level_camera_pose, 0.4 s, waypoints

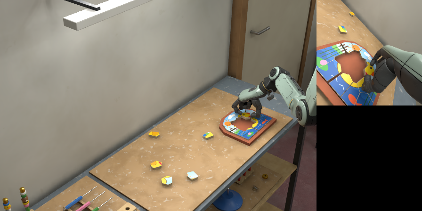R 386 1191 1741, 0 100 0, -91 0 42, 23, tips 22 27 129, 22 85 131, 8 53 77, -14 51 67. Base. Camera 1227, -1 54 84, 100 2 0
R596798685500600500409500542023t500500500i500500500m500500500r500500500 B500500500

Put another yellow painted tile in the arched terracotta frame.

R596799686500600500409500542008t500506498i501494498m500501499
